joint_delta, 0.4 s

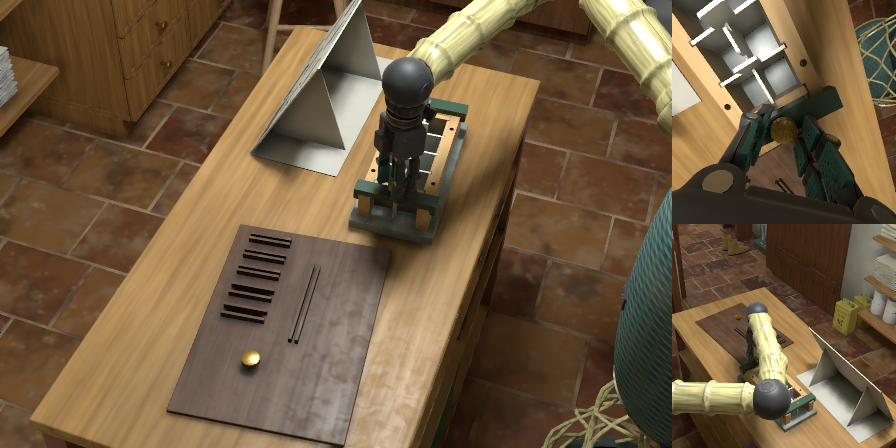R joints 110 50 76 119 101 84 -159, 636 -174 121, 1 0 -100, -71 70 0, 40. Torso joints 527. Camera 345 1178 1415, 20 -67 -72, -95 -31 2

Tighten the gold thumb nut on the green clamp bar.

R500501500500501500479480
